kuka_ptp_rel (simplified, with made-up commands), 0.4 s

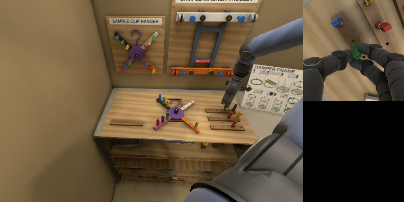R joints -2 116 -37 104 -46 17 -6, 450 -839 914, -1 1 -100, -31 95 2, 0, tips 0 -10 176, 15 14 179, -15 3 175. Torso joints 722. Base. Head -32 41. Camera 136 -68 1545, 63 -39 -67, -53 -85 -1

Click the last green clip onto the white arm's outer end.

PTP_REL {A1 -6.11, A2 0.21, A3 11.36, A4 -0.42, A5 -5.55, A6 2.74, A7 -6.67}
SET_thumb({thumb_x 0.0, thumb_y 8.4, thumb_z -5.9})
SET_index({index_x 0.0, index_y -9.0, index_z -5.3})
SET_middle({middle_x 0.0, middle_y -7.1, middle_z -3.6})
SET_torso({t1 -1.2})
